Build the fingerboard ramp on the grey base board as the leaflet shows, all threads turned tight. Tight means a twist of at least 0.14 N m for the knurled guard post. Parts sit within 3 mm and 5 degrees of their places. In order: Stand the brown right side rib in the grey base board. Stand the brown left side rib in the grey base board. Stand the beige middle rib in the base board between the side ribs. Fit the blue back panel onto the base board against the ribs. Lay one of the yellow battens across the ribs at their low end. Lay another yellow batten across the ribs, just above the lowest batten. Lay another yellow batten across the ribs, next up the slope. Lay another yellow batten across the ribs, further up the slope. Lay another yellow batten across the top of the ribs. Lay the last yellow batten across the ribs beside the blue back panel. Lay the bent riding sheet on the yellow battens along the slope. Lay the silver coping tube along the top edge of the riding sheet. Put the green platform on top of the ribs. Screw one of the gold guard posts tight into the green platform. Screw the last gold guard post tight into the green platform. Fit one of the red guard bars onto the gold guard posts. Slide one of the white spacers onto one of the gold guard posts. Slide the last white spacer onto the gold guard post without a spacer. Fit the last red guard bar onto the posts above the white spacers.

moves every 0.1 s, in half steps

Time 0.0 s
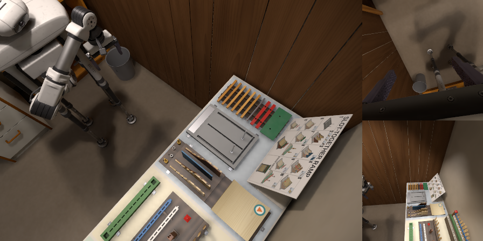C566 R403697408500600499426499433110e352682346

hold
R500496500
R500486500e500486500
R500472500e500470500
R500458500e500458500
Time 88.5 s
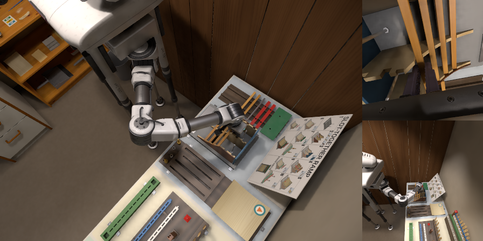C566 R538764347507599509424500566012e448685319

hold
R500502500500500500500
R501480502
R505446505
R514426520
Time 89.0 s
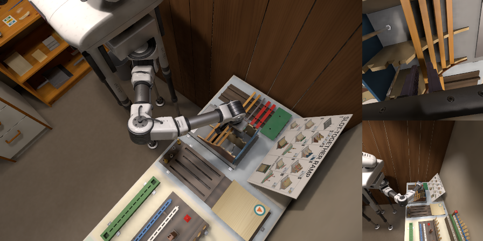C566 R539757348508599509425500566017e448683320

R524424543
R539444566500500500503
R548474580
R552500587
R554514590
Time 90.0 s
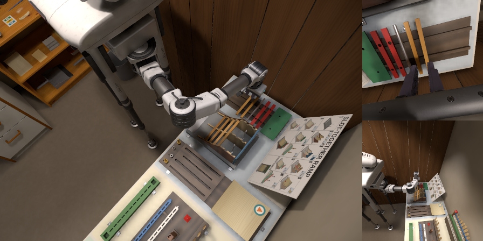C566 R564755391507599508424500566020e485679332

R529554549
R517558529
R509562515500500500500
R504548507
R501524502
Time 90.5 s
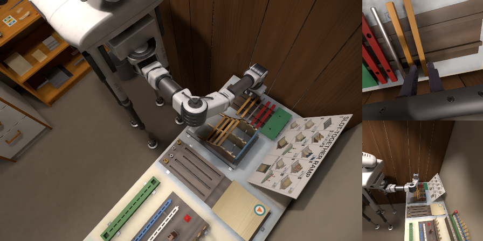C566 R567769396507599508424500566020e495686336

hold
hold
hold
R499522498498500500500
R497546495
R499552498
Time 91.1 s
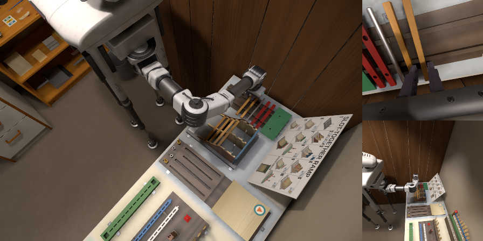C566 R567774396507599507424501565020e496689336

R502542500
R501524502
hold
R500500500
R500500500500500500488
hold
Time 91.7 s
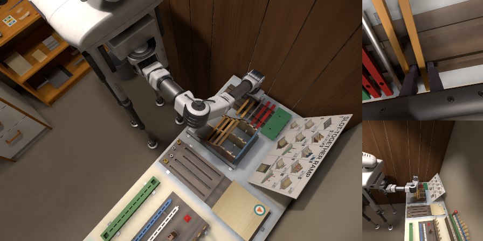C566 R567780396507599507424501566020e497692337

hold
hold
hold
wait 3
R499466498
R498432493
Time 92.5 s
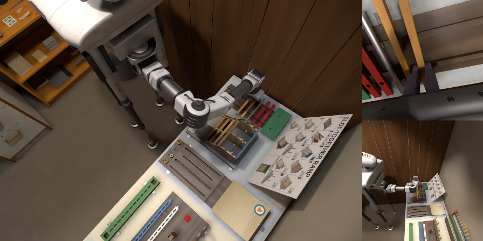C566 R567777396507599507424501566011e496691337

R494410484
R488408472
R483414452
R477424436
R472440423
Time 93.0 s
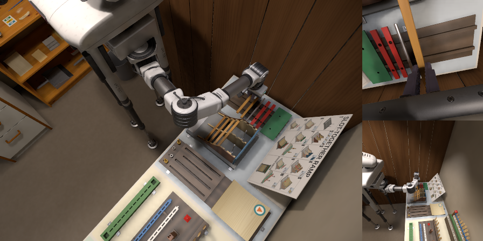C566 R563755386507599507424501566011e485679332

R468454414
R467466409
R466472407
R466474407
R464474404
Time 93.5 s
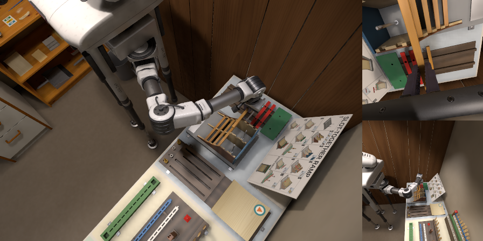C566 R555745362507599507424500566011e466676325

R464476406
R465482411
R473504427
R482524448
R491540471
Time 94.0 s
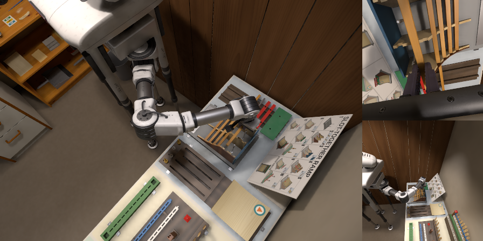C566 R547744342507599508425500566011e454677322

R495544486
R499530498
hold
hold
hold
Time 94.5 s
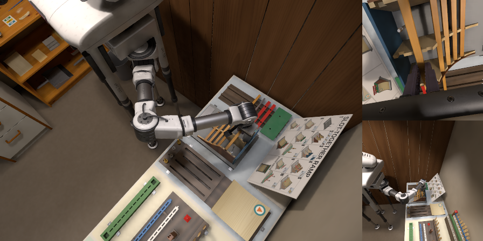C566 R546750340507600507425500566011e453680321

R500504500
R500510500
R500516500
R502518500
R500518500502500499500
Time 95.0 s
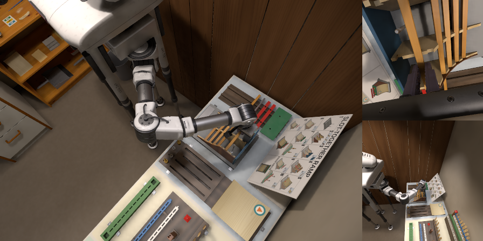C566 R547753340507599508424500566011e454682320

R500518500
hold
hold
hold
R500500500502500500510
R500500500502500500505
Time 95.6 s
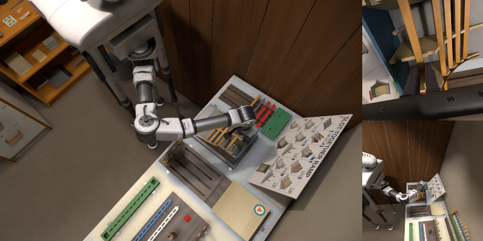C566 R546755340507599509424500566011e453683320

hold
R500502500
hold
hold
R500494500
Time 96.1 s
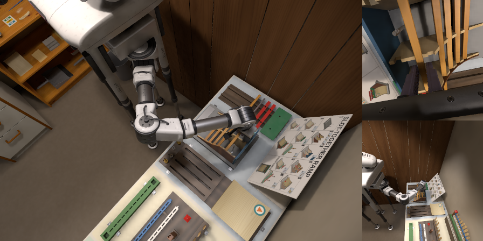C566 R546755340507599509424499566016e453684320

R500468500
R501442504500500500504
R512440526
R527458550
R538492571
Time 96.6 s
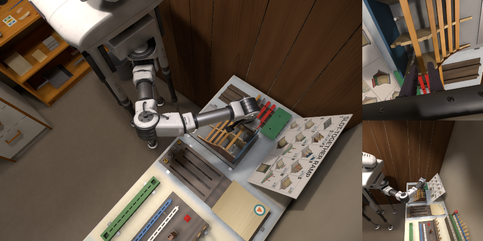C566 R549744345507599509425499566020e456678322

R542520581498498500500
R543534583
R545536585500500500500
R545536585
R543536583
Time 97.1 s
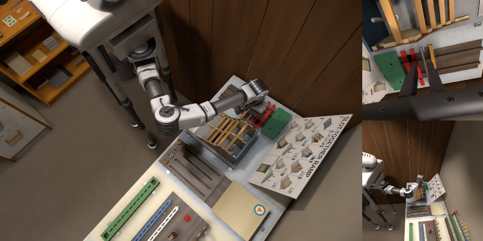C566 R560751367507599508424500565020e474680326

R543536583500500500500
R543536583
R542540579
R536544569
R523552547500500500500
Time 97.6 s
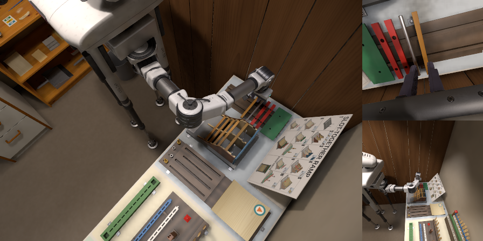C566 R571762388507599508424500565020e492685335

R512552526
R504534509
hold
hold
hold
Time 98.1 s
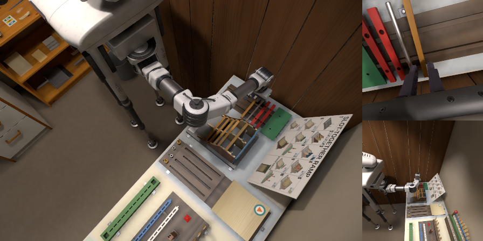C566 R573769392507599508424500565020e496689337

R501522496498500500500
R500546494
R500552498
R502544500500502502500
R501524502
